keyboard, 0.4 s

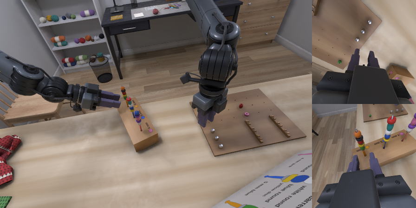R -198 419 455, 83 52 19, 22 0 -98, 30. L 122 430 342, 0 100 0, -81 0 -59, 26. Base. Camera 512, -7 70 71, 99 10 0

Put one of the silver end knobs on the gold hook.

L> d28 f24 w1
